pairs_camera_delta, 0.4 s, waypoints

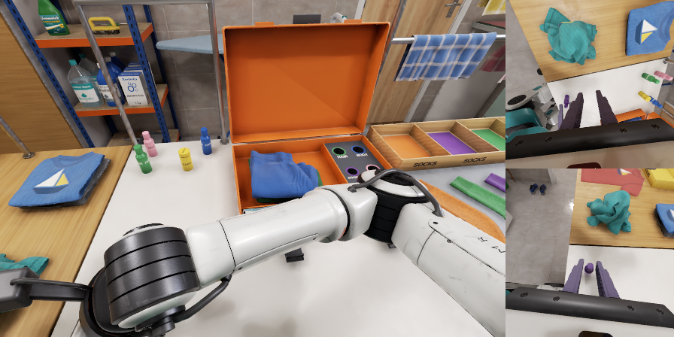R -239 235 321, -61 59 53, 0 -67 74, 30. L -379 70 288, 24 60 76, -11 -76 64, 31. Base. Head -5 42. Camera 1267, 0 -74 -67

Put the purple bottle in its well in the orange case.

R: position x=-2 y=+3 z=+3 rotation rx=+0.1 ry=-0.2 rz=+0.2 | base forward=+0 left=+0 turn_left=+0.0
